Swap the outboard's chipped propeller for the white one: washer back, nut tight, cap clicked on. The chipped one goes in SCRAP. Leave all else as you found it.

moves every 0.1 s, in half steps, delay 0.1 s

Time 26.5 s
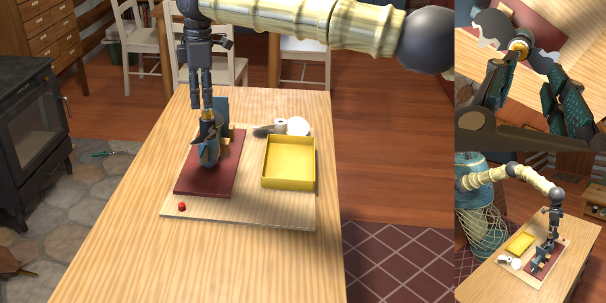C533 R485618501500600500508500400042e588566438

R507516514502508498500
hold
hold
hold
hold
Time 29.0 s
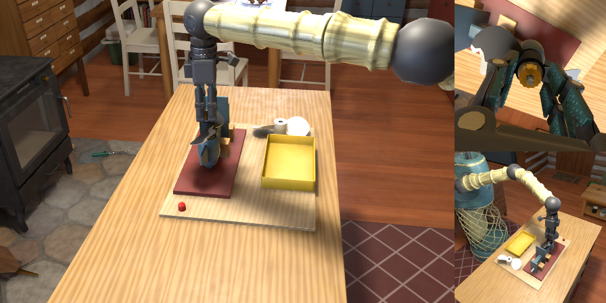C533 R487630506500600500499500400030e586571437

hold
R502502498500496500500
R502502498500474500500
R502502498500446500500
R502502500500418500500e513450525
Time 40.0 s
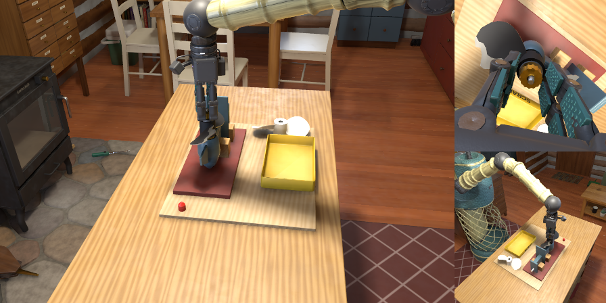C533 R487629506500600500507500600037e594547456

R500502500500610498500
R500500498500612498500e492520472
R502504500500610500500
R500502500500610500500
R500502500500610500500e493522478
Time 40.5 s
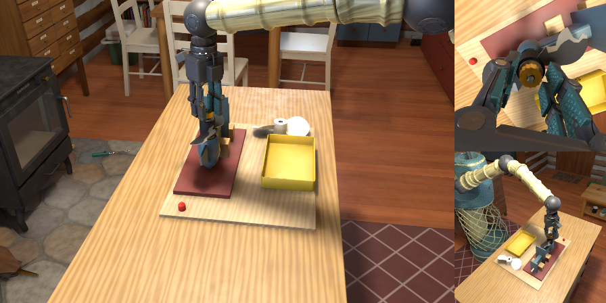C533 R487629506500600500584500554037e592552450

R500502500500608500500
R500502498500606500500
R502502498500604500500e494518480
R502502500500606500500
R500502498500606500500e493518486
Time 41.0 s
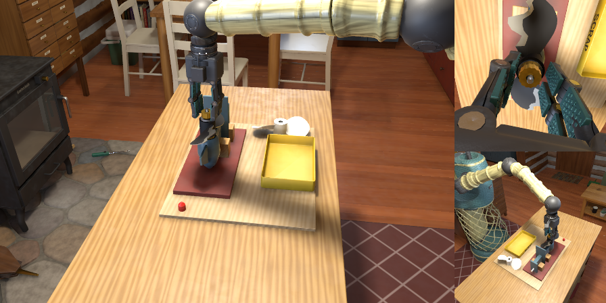C533 R487629506500600500590500457037e590558444

R500502498498604500500
R500500500500604500500e494518489
R502500502500602500500
R500504498500590500500
R500502498500570500500e495512493
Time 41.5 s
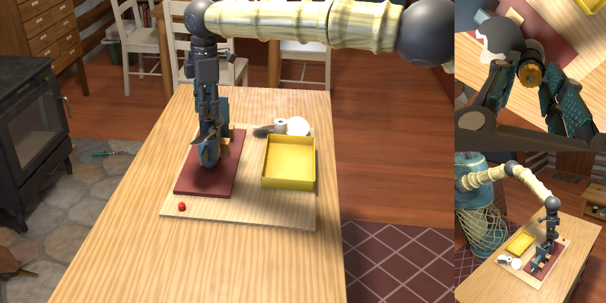C533 R487629506500600500516500401037e588564441

R502500500500540500500
hold
hold
R500502498500500500463
R500502498
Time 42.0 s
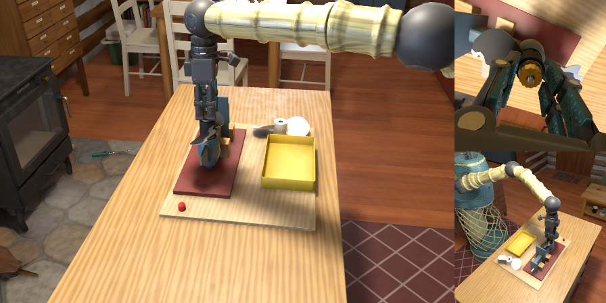C533 R487629506500600500491500400037e588566439

hold
hold
hold
hold
R500500498500488500500
R500500500500474500500
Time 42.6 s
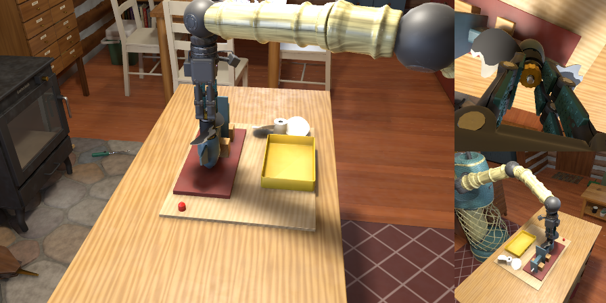C533 R487629506500600500492500400025e588566439

R502500500500442500500e508470518
R500500498500412500500
R500500498500398500500
R500500498500394500500
R500500498500392500500
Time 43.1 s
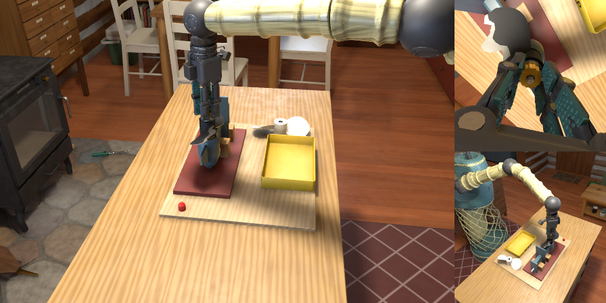C533 R487630506500600500558500419025e589560443

R500500498500396502500
R500500498500394502500e509474516
R500500498500394502500
R500500498500392502500
R500500498500392502500e511474525
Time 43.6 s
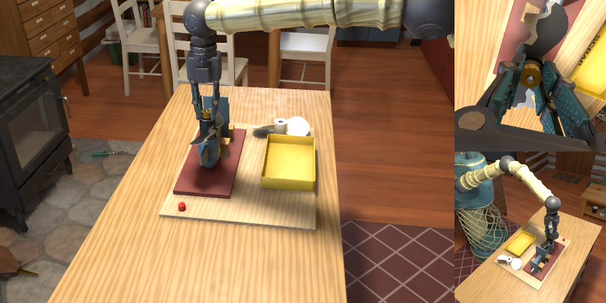C533 R487630506501600500600499505025e591554448

R500500498500390502500
R500500498500388502500
R500500498500388502500e510472529
R500498498498390502500
R498498498498390502500
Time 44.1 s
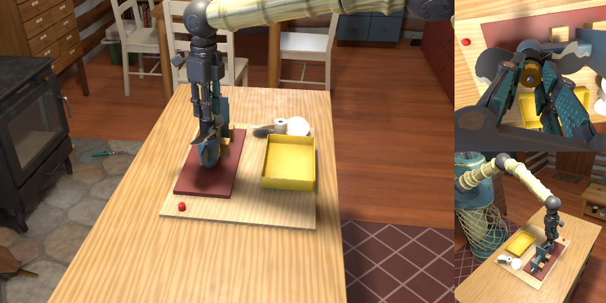C533 R487630506500600501546499589025e594548456

R500498498500390502500e511476533
R498498498500390502500
R499498496498388500500
R499498496498390502500e512482539
R499498496498388502500
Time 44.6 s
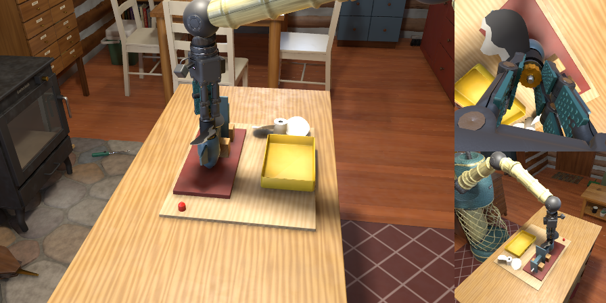C533 R487630506500600501448500585025e596543465

R499498496500388502500
R499496496498388502500
R499496496498390500500e511490541
R499496496500390502500
R499496496500412502500
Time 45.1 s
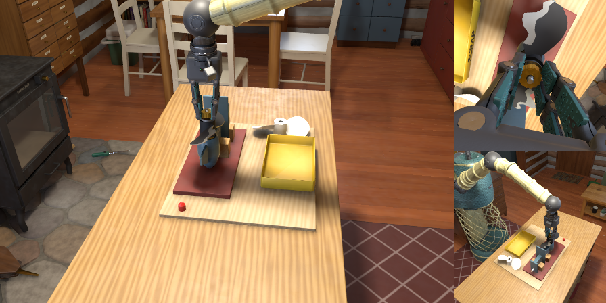C533 R487630506500600501400500497025e599540476

R499496496498448500512
R499496496498476500500
R499496494500492502500
hold
R504502501
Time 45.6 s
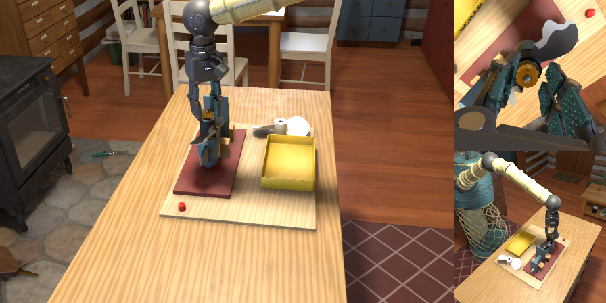C533 R487629505500600500407500462037e600539481

R502502502500506500500
R500502500500518500500
R500502498500546500500
R500502498498582500500e494502464
R500502498498604500500
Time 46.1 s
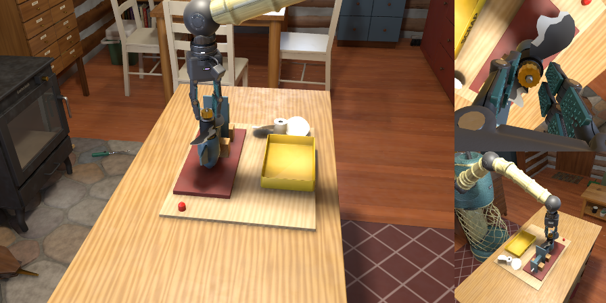C533 R487629506500600500401500487037e600539480

R500502498500610498500
R502500498500612498500
R502500500500612500500
R500502500500610500500e491512457
R500502498500610498500
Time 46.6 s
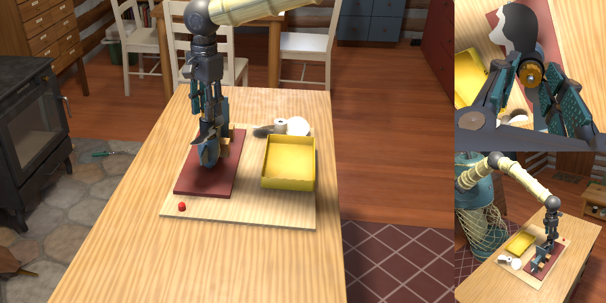C533 R487629506500600500447500585037e597542466

R500502498500610498500
R502502500500612500500
R502502500500610500500e492516463
R500500498500610500500
R498502498500610498500
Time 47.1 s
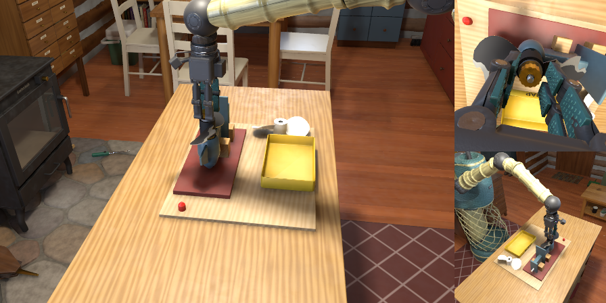C533 R487629506500600500537500593037e595546458

R500502500500612498500
R502502500500610500500e490520469
R502502500500610500500
R500502498500610500500
R500502498500606500500
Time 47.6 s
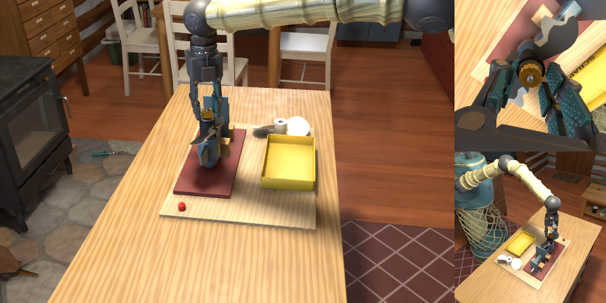C533 R487629506500600500599500515037e592552450

R502502500500608500500e493520476
R502502500500606500500
R500502498500606500500
R500500500500606500500e493518486
R502500502500606498500
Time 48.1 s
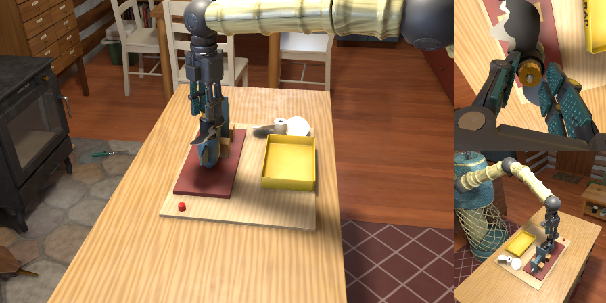C533 R487629506500600500566500425037e590557445

R502504500500604498500e493522486
R500502498500594500500
R500502498500566500500
R502502500500536500500
R500502500500514500500
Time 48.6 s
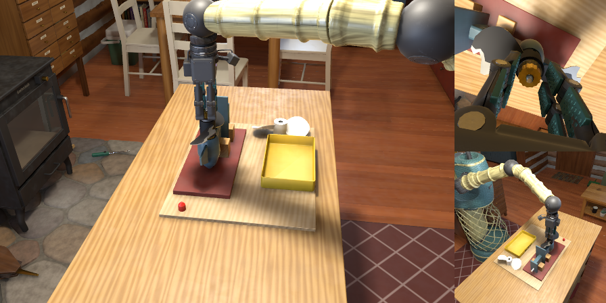C533 R487629506500600500491500400037e589563441

hold
hold
R502500500500500500463
hold
hold
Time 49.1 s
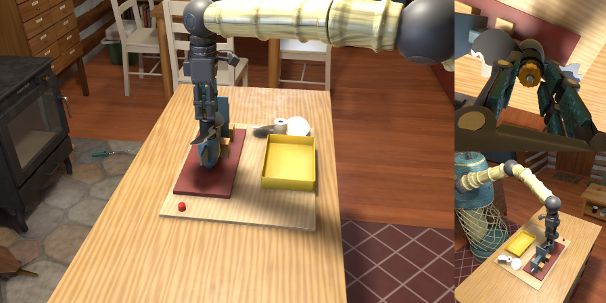C533 R487629506500600500489500401026e588563441

hold
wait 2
R500500498500488502500
R500500498500470502500
R500500498500440500500e503490505
R500500498500410500500
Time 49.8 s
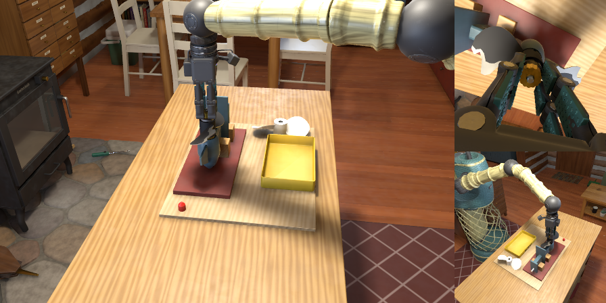C533 R487629506500600500500500400025e589562442

R500500498500396500500
R500500498500396502500e509474516
R500500498500396502500
R500500498500394500500
R500500498500394500500e508476518
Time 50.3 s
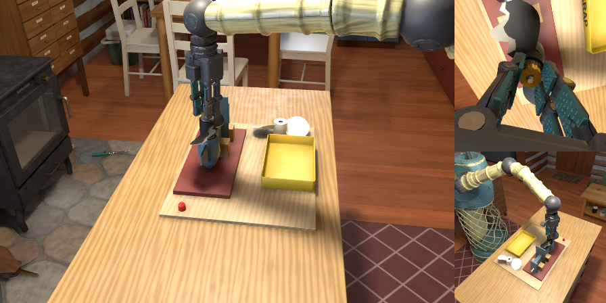C533 R487629506500600500580500439025e590557445

R500500498500394502500
R500500498500392502500
R500500498500392502500e509476523
R500500498500388502500
R500500498500388502500
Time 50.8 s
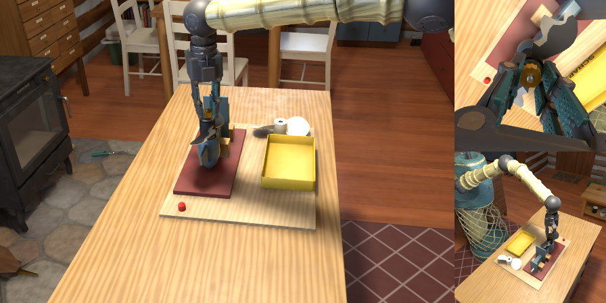C533 R487629506500600500594499534025e592552451

R498500498500388502500e510474529
R498500498500390502500
R498500498500390502500
R498500498498390502500
R498500498498390502500e511480535
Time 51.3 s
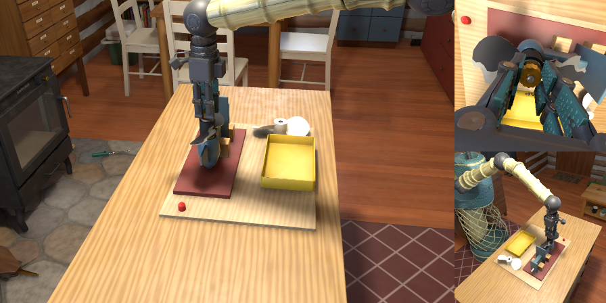C533 R487629506500600501517499599025e595546459

R498500498500388502500
R499498496500388502500
R499498496498390500500
R499498496498390500500e512488539
R499498496498388502500
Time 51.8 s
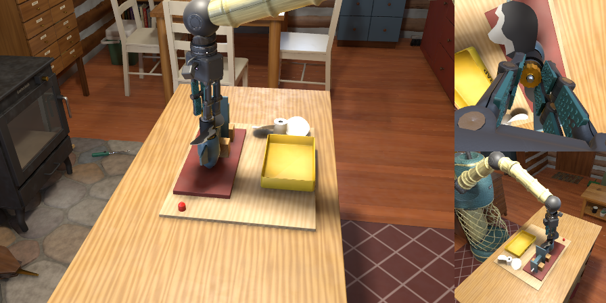C533 R487629506501600501418500557025e598541471

R499498496498388502500
R499498496498388502500
R499498496498412502500
R499498496498444502512e506494518
R499498496498472502500
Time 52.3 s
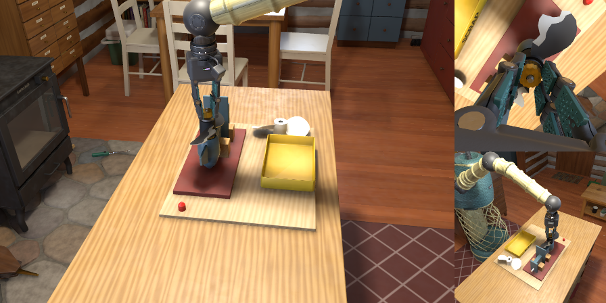C533 R487629506500600501405500468025e600540480

hold
hold
R502502500500500500500
R502502498500508500500
R501500496500520500500
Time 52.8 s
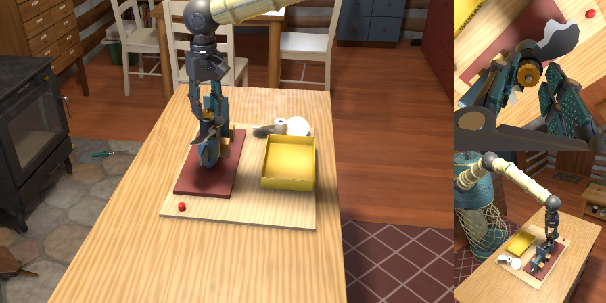C533 R487629506500600500408500461037e600539480

R500500498500548500500
R502502500500582498500
R502502500500604498500
R500502498500610500500
R500500498500610500500e493506456
